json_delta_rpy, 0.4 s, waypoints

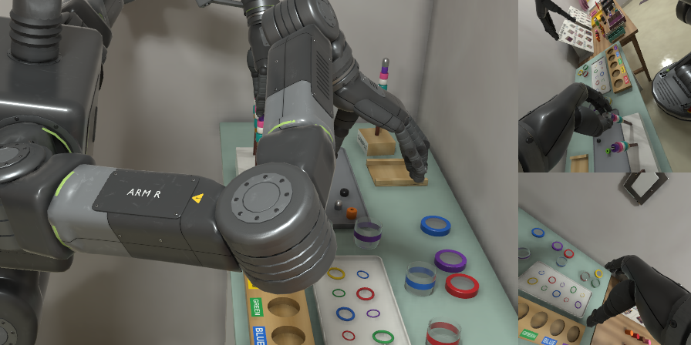R 471 -98 1054, 0 0 -100, 100 0 0, 96, tips 15 -12 123, 21 106 124, 4 106 125, -13 107 122, -28 104 102. L 366 291 961, 0 1 -100, -23 97 1, 11, tips 15 -35 124, 24 -60 126, 7 -60 125, -10 -42 56, -22 -42 51. Base. Camera 235 -1071 1584, 8 87 -48, 100 -7 4

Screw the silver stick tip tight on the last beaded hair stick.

{"right": {"position": {"x": -0.1, "y": -0.2, "z": 0.1}, "rotation": {"roll": 0.1, "pitch": 0.0, "yaw": 0.0}}, "left": {"position": {"x": -1.4, "y": -1.2, "z": 0.5}, "rotation": {"roll": 0.1, "pitch": 0.1, "yaw": 48.1}, "grip": 0.20, "thumb": {"thumb_x": 0.0, "thumb_y": 4.6, "thumb_z": 0.1}, "index": {"index_x": 0.0, "index_y": -3.2, "index_z": 0.0}, "middle": {"middle_x": 0.0, "middle_y": -4.2, "middle_z": 0.0}, "ring": {"ring_x": 0.0, "ring_y": 1.3, "ring_z": 6.2}, "little": {"little_x": 0.5, "little_y": 1.7, "little_z": 4.6}}, "base": {"forward": 0.3, "left": -0.1, "turn_left": 0.0}}
